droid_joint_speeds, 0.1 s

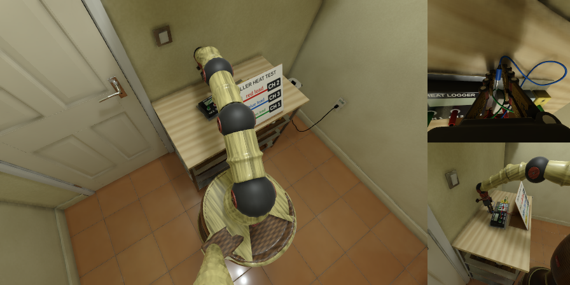R joints 23 68 15 40 -19 63 151, 718 -381 24, -20 -24 -95, 29 -94 17, 18. Torso joints 286. Base. Camera 32 150 957, 35 -27 -90, -60 -80 0

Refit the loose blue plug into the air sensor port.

[0.00, -0.01, 0.01, 0.01, 0.00, -0.01, 0.00, 1.00, 0.000, 0.000, 0.000, 0.00]
